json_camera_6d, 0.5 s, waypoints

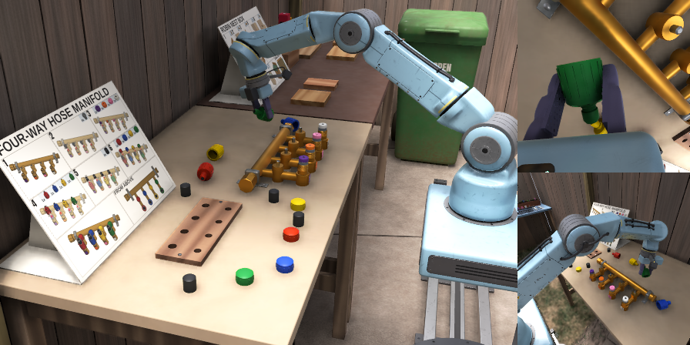R 27 -168 1640, 30 88 37, 61 12 -79, 37. Camera 662, 0 -90 -44
{"arm": {"position": [0.027, -0.168, 1.640], "rotation": [0.733, -0.461, 0.499, 0.608, 0.117, -0.785], "gripper": 0.037}}

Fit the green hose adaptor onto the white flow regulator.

{"arm": {"position": [0.139, -0.186, 1.617], "rotation": [0.505, 0.120, 0.854, 0.861, -0.013, -0.508], "gripper": 0.027}}
